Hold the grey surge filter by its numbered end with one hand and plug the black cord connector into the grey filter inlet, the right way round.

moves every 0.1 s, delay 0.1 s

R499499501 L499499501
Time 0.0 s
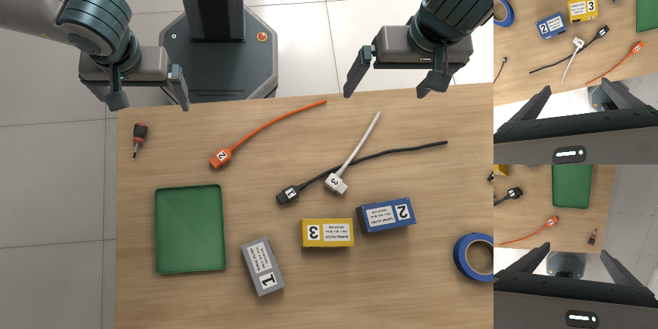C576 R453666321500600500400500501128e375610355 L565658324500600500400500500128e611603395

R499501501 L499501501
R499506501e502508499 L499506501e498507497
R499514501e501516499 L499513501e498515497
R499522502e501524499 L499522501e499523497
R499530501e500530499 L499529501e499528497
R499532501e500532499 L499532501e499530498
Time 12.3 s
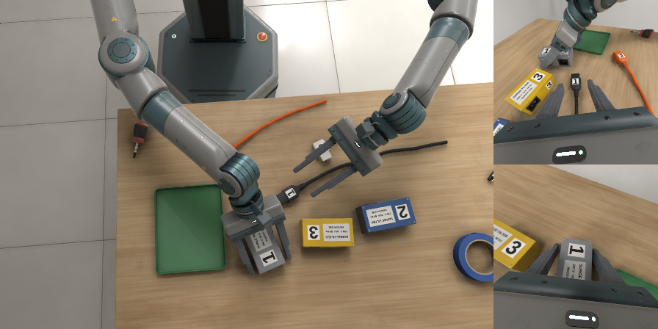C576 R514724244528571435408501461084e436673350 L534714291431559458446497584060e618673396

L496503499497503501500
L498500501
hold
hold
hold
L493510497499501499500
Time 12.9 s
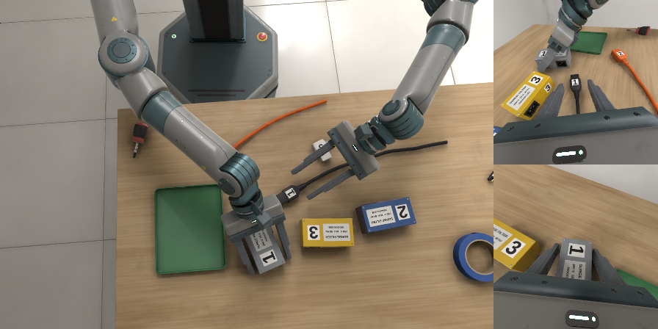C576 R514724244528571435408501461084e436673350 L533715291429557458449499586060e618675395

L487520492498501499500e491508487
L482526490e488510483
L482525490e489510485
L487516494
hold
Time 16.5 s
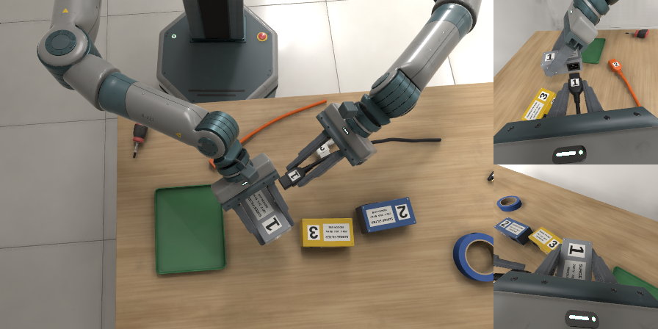C576 R517702261546563438416509447065e412662347 L526699291437564455449510585033e615662392

hold
hold
hold
hold
L496499499500499500500
L493500497
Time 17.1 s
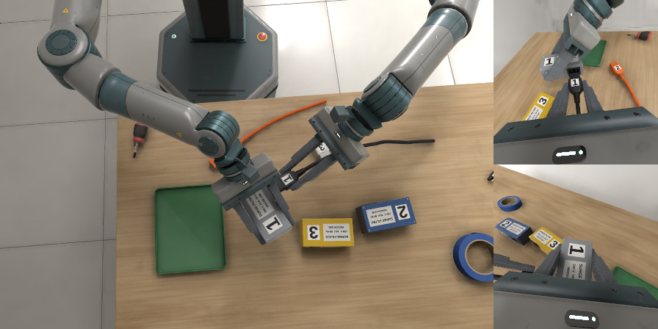C576 R517702262546563438416509447065e412662347 L523699290437564455449510585033e614662390

L491500496501498499500
L491500497
L492499497500499499500
L493499498
L494499498
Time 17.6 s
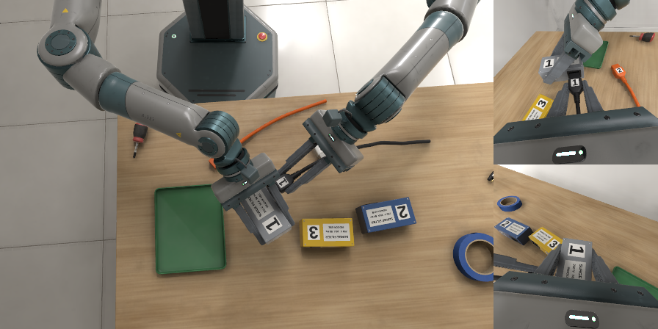C576 R517702262546563437416509447065e412662347 L521699288439564454447510584033e612662388

L493499497
R498498502501501499500 L492499497
R497498502501502499500 L492499497500500500500
L493499498
hold
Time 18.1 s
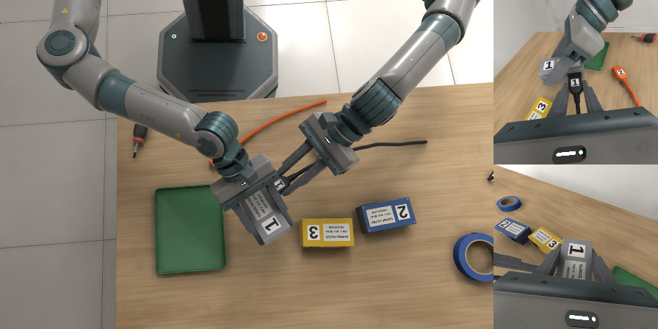C576 R516702261546563437415509448065e412662347 L519700287439564454447510584033e611661386

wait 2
L493499498499500501500e495499494
R501497504501502499500 L490500495
R501498504501503499500 L486500494
R501498504 L484500492
R501497505502504498500e507497500 L484500492499500501500
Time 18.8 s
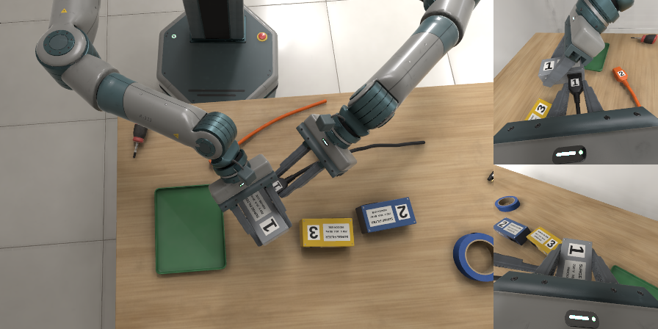C576 R515702261545563437415509448065e411662347 L517700286438564454448510585033e610661385

R501497505502505498500 L483499492
R503497507503506497500 L482499491
R504497508503507496500 L481499490499500502500
R505497509504508495500 L479499489
R506498510504509495500 L479500489498499503500
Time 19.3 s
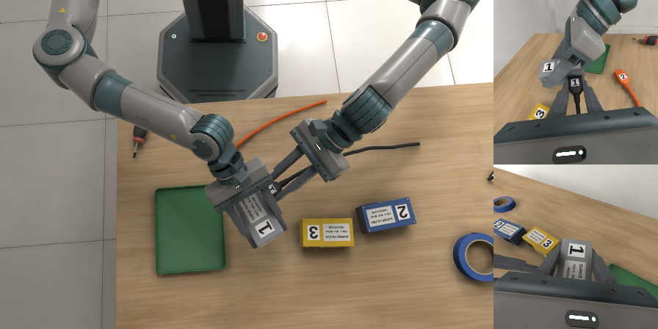C576 R512703259543564436413510451065e410662347 L513701284438564455448510585033e607661381

R509497512504508495500 L480499490
R512497513503506496500 L485498492
R516495514501501499500 L494496497498499502500
R520494514499496501500 L503495502498499501500
R521494513498494502500 L510495506499499500500
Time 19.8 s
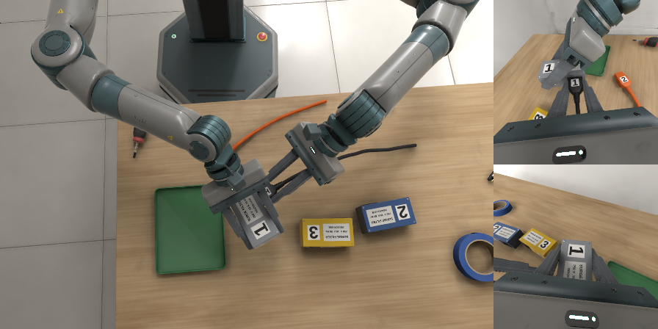C576 R511703259543564436412513454066e409662347 L511701283438564455449509585033e606661380

R518494511498494502500 L514495509e508499509
R512496509498494502500 L513495509
R507496506498495502500 L511496509500500499500
L507497507
L504497504
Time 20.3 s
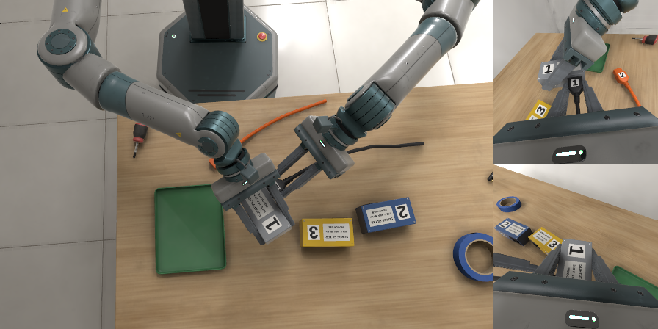C576 R517702262546563438415509447065e412661347 L516700286438564454448510585033e609661385

R497498500500499500500 L499498501
R495499500500500500500 L496498499
L495498499
hold
R498498502500500500500
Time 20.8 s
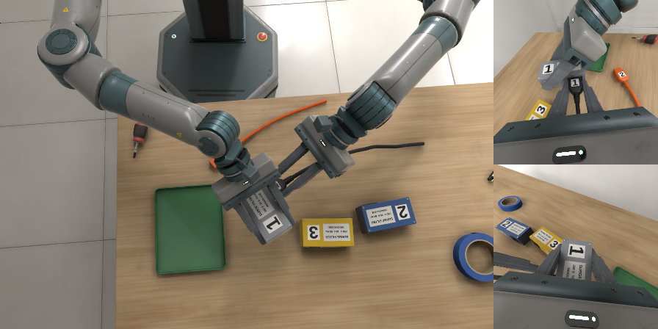C576 R517702262546564438416509447065e412661347 L516700286439564454447510585033e609661384

L499498501
hold
hold
L499498501499500500511
hold
L499498501
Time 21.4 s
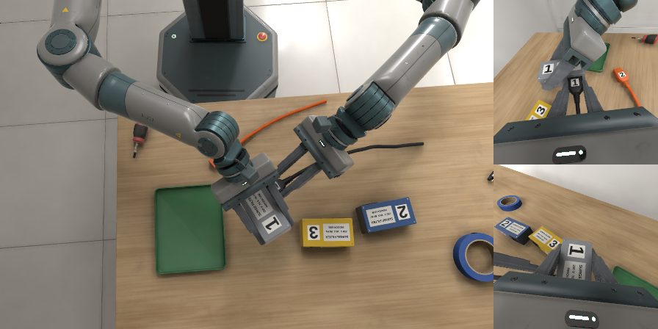C576 R517702262546564438416509447065e412661347 L516700285439564454448510585044e609661384

hold
L504493506
L515483513
L525475519502497500500
L530475522505492499500
R498498493501503501500 L528482520509487499500e511485518
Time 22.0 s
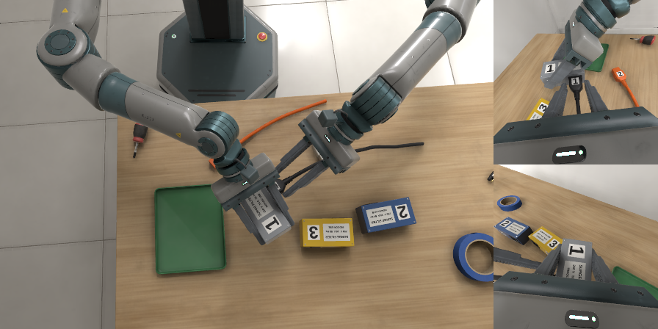C576 R517702262546563438416509447065e412661347 L520696288439564454447510584044e612660388

R495500476503507505500 L524491517512483498500e506481513
R493508463504510508500 L520498513513481498500
R492520457505512509500 L517502511513481497500
R492530461504511508500 L515503509513481497500
R493539473503509506500 L514504510513481497500
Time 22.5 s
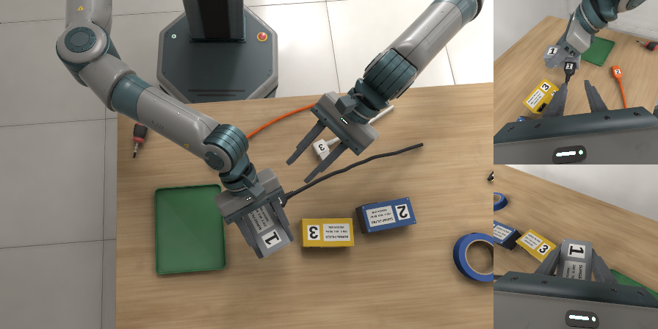C576 R516704252537568437411505454065e424662348 L529693294450572452431500572044e615653394

R494542484501506504500 L514504510514480497500
R496538494 L514506510514479497500
R497532499 L514506510514479497500
R498522502 L514508510514479497500
R498515502 L514508511514479497500e489485492
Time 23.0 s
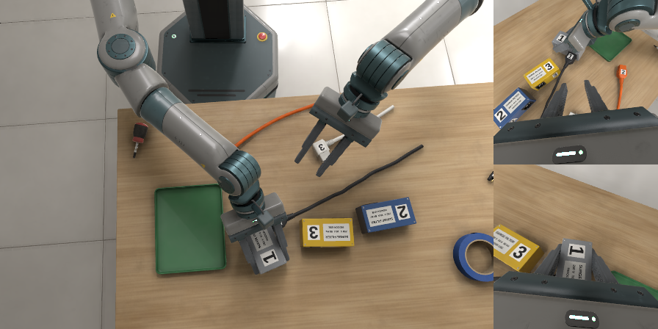C576 R515720244527571436408500461065e437670350 L535695297465582454414491550044e613648393

Re505504502 L514508511514478497500
R498503503 L514508511515478497500
L513508511515478497500
L513509511515479497500
L513511511514479496500
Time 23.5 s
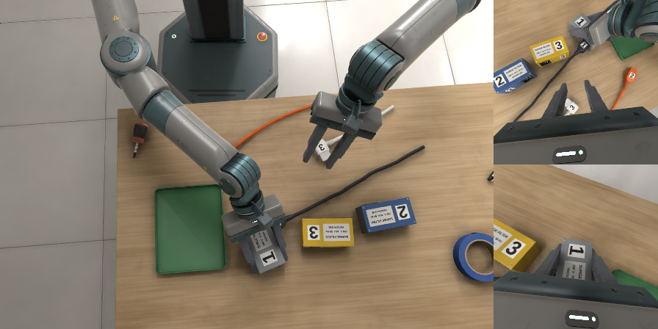C576 R514724244527571436408500461065e437672350 L541699301480591463403487521044e610643390

L512511511514479496500
L512512512514478497500
L511513512514478497500
L512514512514478497500
L511516512515479497500
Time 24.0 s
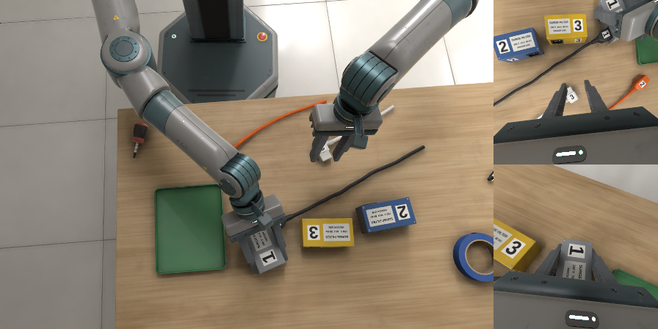C576 R514724244527572436408500461065e438672350 L546704305492597478401490490044e605640386

L511518512514479497500
L510522511514480497500e487502486
L508526510512483497500
L506527508509486498500
L504520506
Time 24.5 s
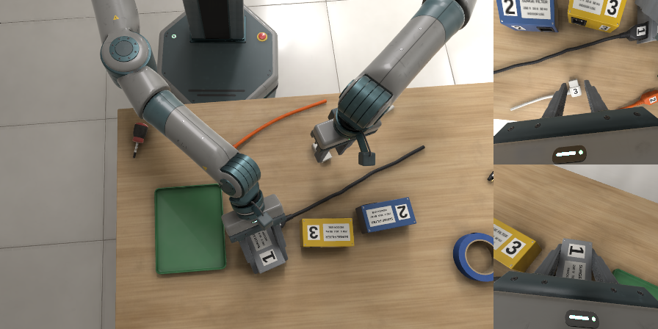C576 R514724244527572436408500461065e437672350 L550712309499600495407497462044e601641381

hold
L500504502
hold
hold
hold
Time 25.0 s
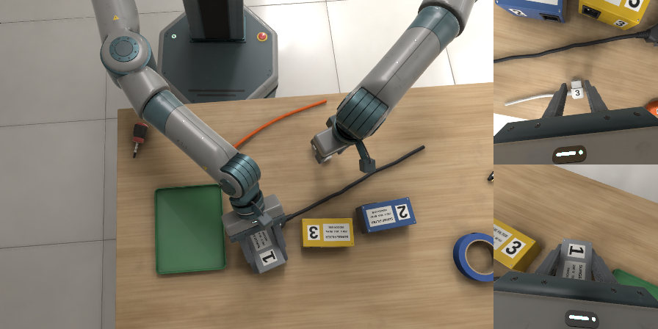C576 R514724244527572436408500461065e438672350 L551718310500600500411500455044e600643380

R499499501499500500512
hold
L499498501
hold
R498497503499500499500 L499500501
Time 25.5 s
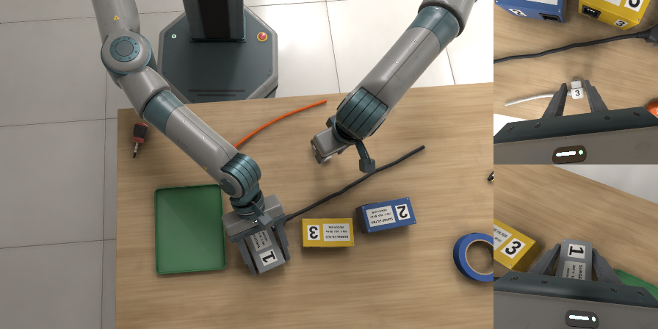C576 R514724244527571435408500461077e438672350 L551718310500600500410500455044e600643380

R497492506495500497500 L498506501
R494487510490500496500 L498512501
R493484515485500494500 L498517501
R492483518483500493500 L498518501
R494485519484500493500 L499516501
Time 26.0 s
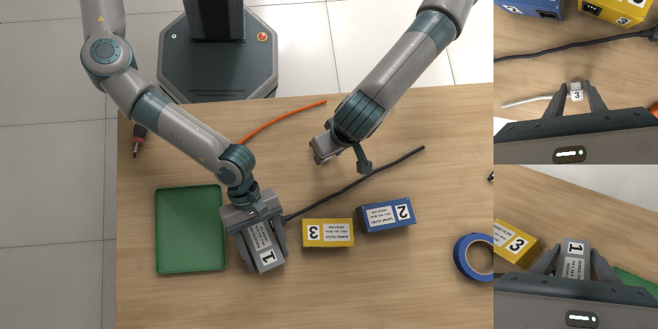C576 R513720247530561426407499462077e424670347 L551722310500600500410500455044e600645379

R495489517487499493500e468504496 L499513501
R497493512491499495500 L499508501500501500500
hold
hold
R499498502 L499499501500500500500
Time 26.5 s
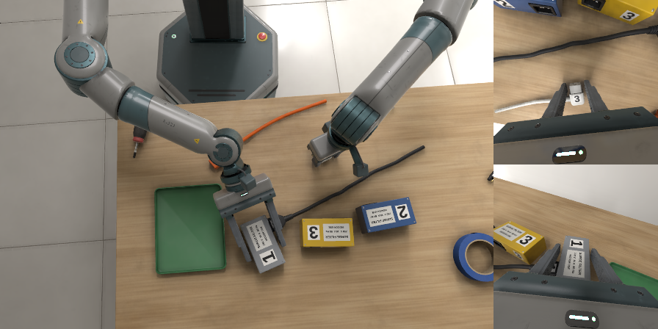C576 R512718251534550420408500461077e415671346 L551726310500600500410500456044e601646379

hold
hold
R499498501500500500460 L499498500500500500460
R499498501500500500460 L499498500500500500460
R499498501500500500460 L499499501500500500460
R499498501500500500490 L499499501
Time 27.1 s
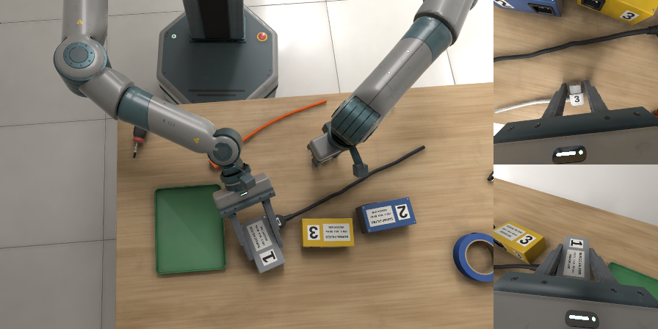C576 R511717251534549420408500461065e415671346 L551726310500600500410500456044e600646378

R499498501500500500490
R499498501500500500490 L500498501500500500465
hold
hold
R499496501
R498484501502500496500
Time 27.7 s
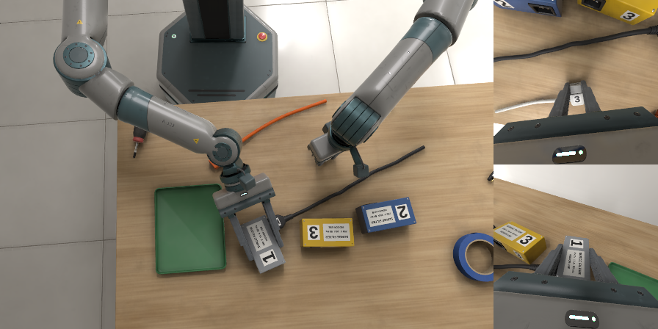C576 R511717251534549420408500461065e414671346 L551726310500600501410500456028e601646378

R498471501504500491500
R497460501506500485500
R496455501508500480500e482491499
R496456501508500478500e480492500
R496457500509501476500 L499499501
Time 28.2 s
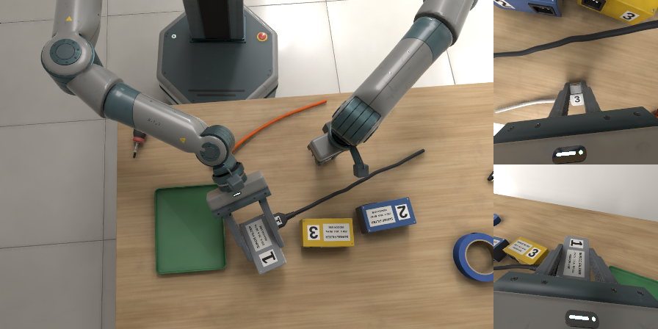C576 R511705251543549424410520462065e408667346 L551726310500600501410500456028e601647379

R496458498509501476500
R495460495509502476500
R492465485508505479500
R489472474506509482500
R486481460503513488500e523502500
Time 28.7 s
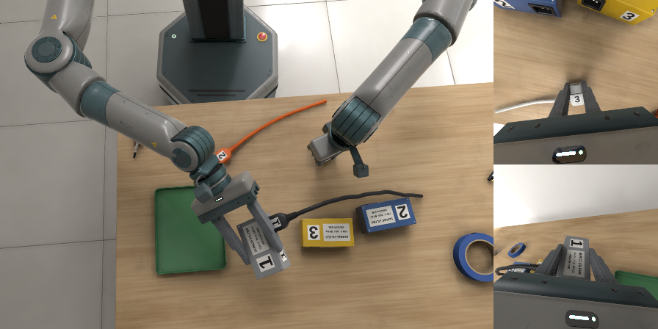C576 R509691247553544427418549470065e404667346 L551726310500600501410500456028e601647379

R485491453501516494500e540501499 L500497500500499500500
R486501453499516501500e550500501 L501491497500497500500
R488511461498514508500e553501504 L503485492500495500500
R493520475496509515500 L506482484500491500500
R496526488496505520500 L509484477500487500500
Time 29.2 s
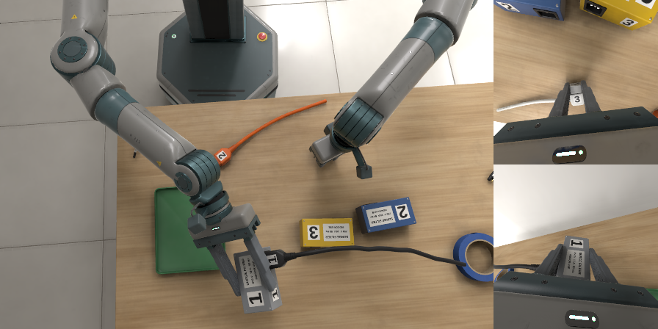C576 R505693230538544419413548485065e420666347 L552723308500600501412500452028e600646378

R499531497495502523500 L512489472500484499500e483497486
R501534501496501524500 L513494470500482499500e481499484
R501536503496500525500 L513498469499482499500
R502537504496500524500 L513502470499483499500
R501535504497500521500 L511506473499485499500
